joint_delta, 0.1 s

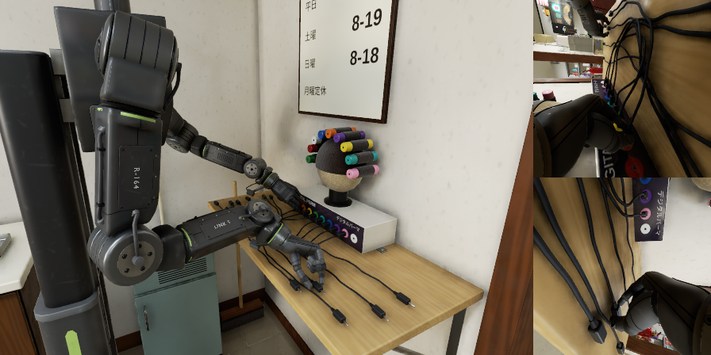R joints -16 5 -18 105 -52 -66 18, 397 -232 14, -1 -68 -73, 100 -2 0, 10, tips 12 24 104, 13 56 105, 6 37 62, -8 34 55, -18 33 49. L joints 36 37 -68 85 54 -19 -63, 561 106 38, 67 -1 -74, 1 100 -1, 2, tips 12 -28 105, 14 -48 107, 6 -38 53, -9 -36 47, -18 -35 43. Torso joints 881. Base. Camera 43 -704 444, 43 86 -29, 89 -45 -2

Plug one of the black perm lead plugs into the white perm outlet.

R502500500498501500499499t500499500i499500500m500500500r500500499l500499501 L522495482478531511480498t504465481i507536478m500500501r500500500l500500500 B500500500
